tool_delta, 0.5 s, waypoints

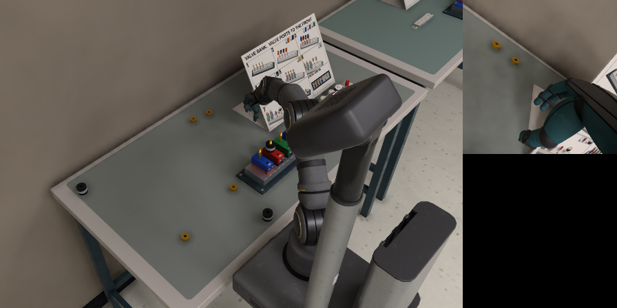R 72 1073 1252, -1 100 -1, -38 0 92, 43, tips 13 11 104, 20 67 105, 5 67 105. Base. Camera 1173, 0 71 70, 100 0 0

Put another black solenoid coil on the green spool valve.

R517552544499499502499t500500500i500500500m500500500 B500500500
